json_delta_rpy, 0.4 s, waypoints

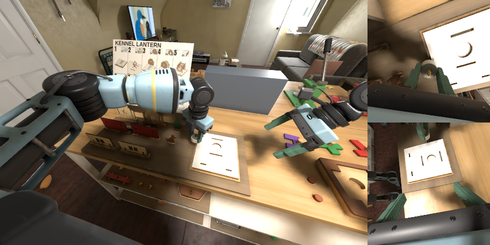R 538 -192 957, 0 57 -82, 100 0 0, 110. L 557 63 873, 0 0 -100, -52 -85 0, 35. Base. Head 15 42. Camera 213 22 1263, 72 19 -67, 26 -97 0

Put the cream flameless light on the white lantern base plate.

{"right": {"position": {"x": 0.0, "y": -0.1, "z": -0.2}}, "left": {"position": {"x": 4.0, "y": -48.7, "z": 2.6}, "rotation": {"roll": -0.3, "pitch": 0.1, "yaw": 16.0}, "grip": 0.23}, "base": {"forward": 0.0, "left": 0.2, "turn_left": 0.0}}
